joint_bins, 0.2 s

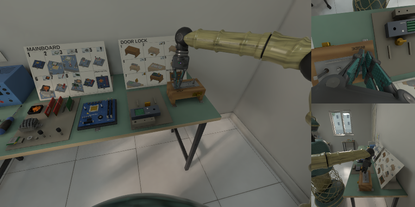R joints 108 23 74 83 121 91 -120, 772 -5 910, -26 2 -97, 6 100 0, 8. Torso joints 488. Camera 132 13 1342, 73 12 -68, 16 -99 0

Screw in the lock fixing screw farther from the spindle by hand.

133 134 123 135 136 104 206 0 128
